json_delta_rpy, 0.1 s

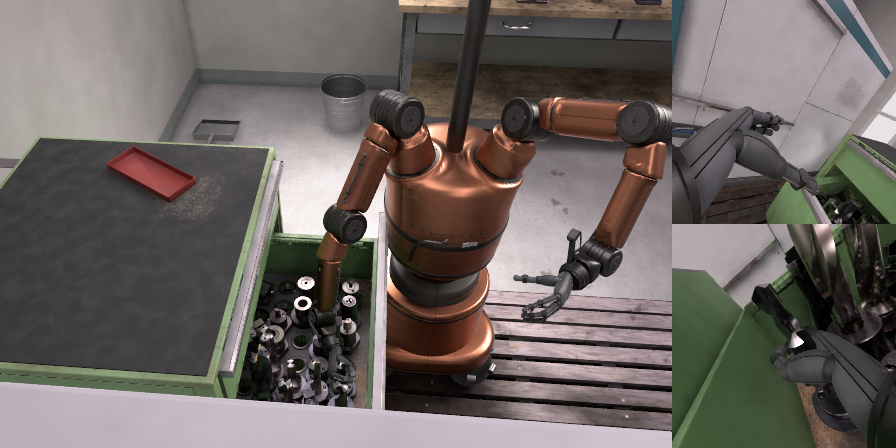R 514 -241 109, 47 87 -13, 85 -49 -21, 0, tips 30 53 86, 17 30 55, 4 30 53, -9 33 55. L 530 102 543, 3 -98 -19, -99 -1 -10, 81, tips 13 10 103, 18 -89 104, 3 -89 105, -11 -90 102. Camera 1302 -229 1488, -71 -6 -70, -8 100 0

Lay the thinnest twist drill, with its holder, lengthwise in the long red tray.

{"right": {"position": {"x": 2.4, "y": 0.7, "z": 2.6}, "rotation": {"roll": 0.0, "pitch": -0.8, "yaw": -0.2}, "middle": {"middle_x": 0.3, "middle_y": 0.6, "middle_z": 1.2}}, "left": {"position": {"x": 0.0, "y": 0.1, "z": 0.0}}}
